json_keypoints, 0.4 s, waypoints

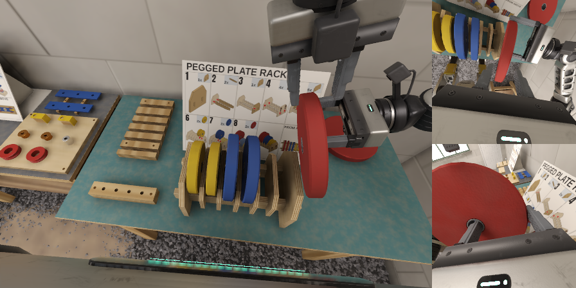R 384 -167 281, 5 95 -32, 100 -5 1, 89. L 332 -122 405, -2 -30 -95, -4 -95 30, 45. Base. Head 4 56. Camera 112 4 588, 56 4 -83, 7 -100 0
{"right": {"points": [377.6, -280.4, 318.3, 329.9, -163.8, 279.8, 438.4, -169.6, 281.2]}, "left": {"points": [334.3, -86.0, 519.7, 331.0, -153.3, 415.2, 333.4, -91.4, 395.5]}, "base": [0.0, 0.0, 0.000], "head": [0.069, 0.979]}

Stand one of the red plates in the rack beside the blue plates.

{"right": {"points": [377.6, -281.0, 320.8, 333.9, -164.2, 285.0, 432.4, -169.5, 283.5]}, "left": {"points": [331.4, -99.5, 475.3, 327.1, -167.5, 371.4, 331.3, -105.8, 351.2]}, "head": [0.069, 0.977]}
